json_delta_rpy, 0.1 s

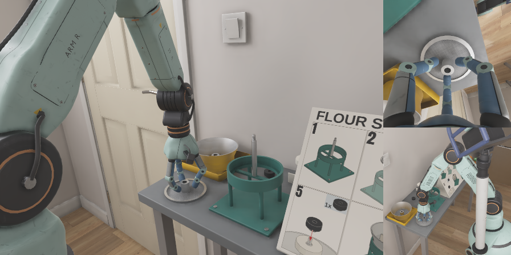R 364 197 27, 0 0 -100, -69 72 0, 39, tips 0 -28 147, 23 14 146, -24 14 146. Base. Camera 3 -443 457, 50 80 -34, 83 -56 -9

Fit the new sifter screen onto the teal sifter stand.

{"arm": {"grip": 0.28}}
